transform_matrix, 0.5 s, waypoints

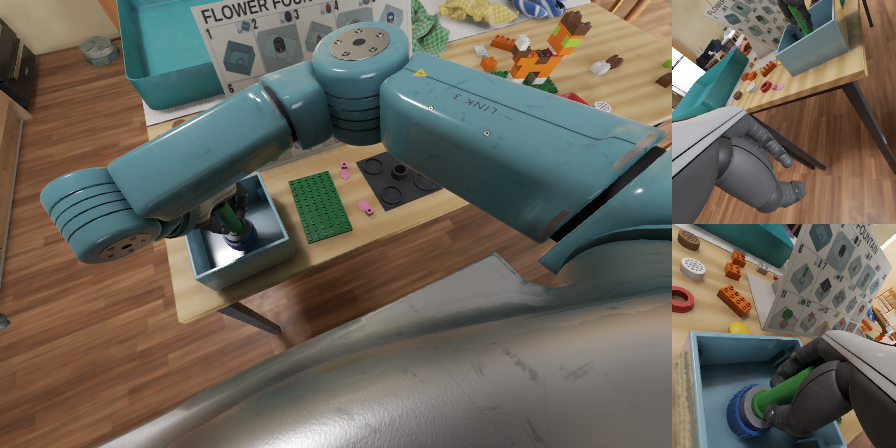R 422 53 81, 0 0 -100, 67 -74 -1, 18, tips 14 29 124, 24 62 125, 6 62 125. L 381 419 82, 0 0 -100, -64 77 0, 10, tips 15 -29 124, 15 -64 126, 7 -43 74. Base. Camera 146 -26 490, 42 -19 -89, -41 -91 0
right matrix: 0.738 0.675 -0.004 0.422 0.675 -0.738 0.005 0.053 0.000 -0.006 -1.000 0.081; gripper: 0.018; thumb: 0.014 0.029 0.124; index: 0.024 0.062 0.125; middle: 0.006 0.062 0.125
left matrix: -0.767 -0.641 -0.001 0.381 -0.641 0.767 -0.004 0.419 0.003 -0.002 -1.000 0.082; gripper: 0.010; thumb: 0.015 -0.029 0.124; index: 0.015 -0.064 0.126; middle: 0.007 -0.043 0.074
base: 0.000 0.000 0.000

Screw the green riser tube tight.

right matrix: 0.428 0.904 -0.004 0.423 0.904 -0.428 0.003 0.053 0.001 -0.005 -1.000 0.080; gripper: 0.027; thumb: 0.014 0.023 0.124; index: 0.024 0.067 0.125; middle: 0.006 0.068 0.125
left index: 0.016 -0.065 0.126
